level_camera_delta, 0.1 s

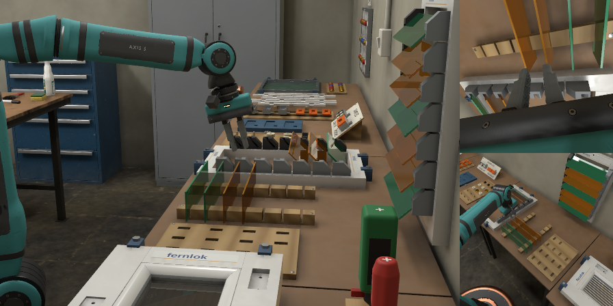R 22 355 1408, 25 97 -3, -96 26 14, 20. Base. Camera 483, 0 26 97, 100 1 0

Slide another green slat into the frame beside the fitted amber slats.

R465496443502500518500 B500500500
